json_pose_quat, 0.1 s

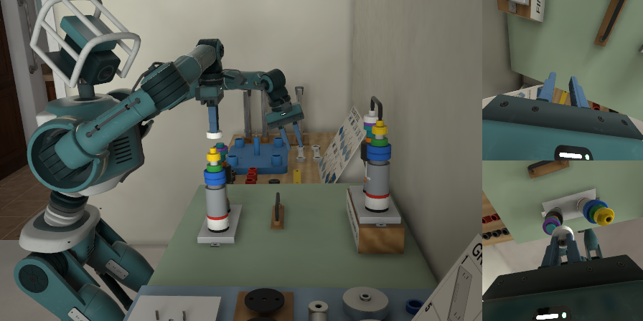R 367 33 285, -1 1 -100, -2 -100 -1, 16. L 589 193 185, 30 0 -96, -96 0 -30, 27. Base. Camera 577 -1297 596, -10 95 -29, 99 9 -5
{"right": {"position": [0.367, 0.033, 0.285], "rotation": [0.003, -1.000, 0.009, 0.003], "gripper": 0.016}, "left": {"position": [0.589, 0.193, 0.185], "rotation": [0.105, -0.700, 0.698, -0.107], "gripper": 0.027}, "base": [0.000, 0.000, 0.000]}

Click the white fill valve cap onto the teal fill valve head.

{"right": {"position": [0.375, 0.053, 0.276], "rotation": [0.003, -1.000, 0.010, 0.003], "gripper": 0.000}, "left": {"position": [0.589, 0.194, 0.185]}}
